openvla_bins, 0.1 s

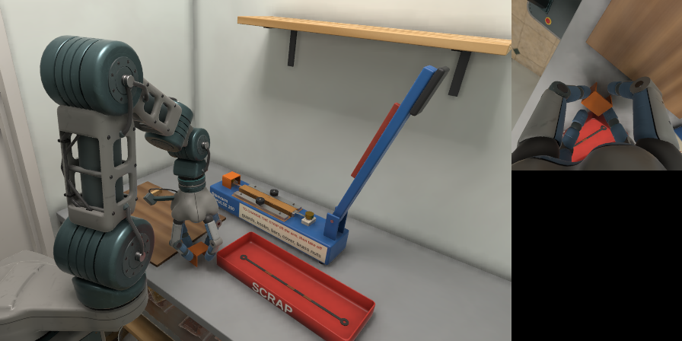R -137 183 838, 2 92 38, 67 -29 68, 38, tips 0 -27 158, 38 0 157, 0 29 159, -38 0 157. Base. Camera 587, 6 -90 -44

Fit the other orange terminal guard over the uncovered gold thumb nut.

139 118 127 128 128 128 36 128 128 128 128 128 128 128 128 128 128 128 128 128 128 128
